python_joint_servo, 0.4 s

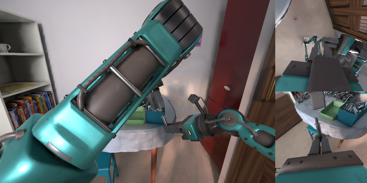R joints 83 -9 -82 62 -68 42 -39, 449 287 128, -7 86 -50, 100 8 0, 10. L joints 130 -7 119 83 63 100 125, 455 351 200, 5 -47 -88, 9 -88 47, 21. Torso joints 21. Camera 100 71 401, 62 72 -29, 76 -65 0
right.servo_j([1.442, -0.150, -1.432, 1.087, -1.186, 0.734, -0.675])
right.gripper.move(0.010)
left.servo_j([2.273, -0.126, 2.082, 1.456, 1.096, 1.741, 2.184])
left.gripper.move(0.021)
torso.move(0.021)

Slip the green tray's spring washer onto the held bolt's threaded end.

right.servo_j([1.441, -0.151, -1.432, 1.086, -1.186, 0.734, -0.676])
right.gripper.move(0.007)
left.servo_j([2.094, 0.049, 1.993, 1.140, 1.078, 1.653, 2.290])
